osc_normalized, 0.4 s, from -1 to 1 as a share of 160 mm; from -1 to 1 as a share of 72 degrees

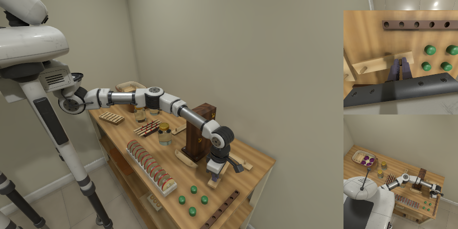R 508 -596 856, 0 0 -100, -99 -10 0, 9. Base. Camera 73 -778 1456, 61 60 -53, 68 -73 -4

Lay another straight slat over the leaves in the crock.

[0.004, 0.000, 0.356, 0.000, 0.000, 0.000, 1.00, 0.000, 0.000, 0.000]
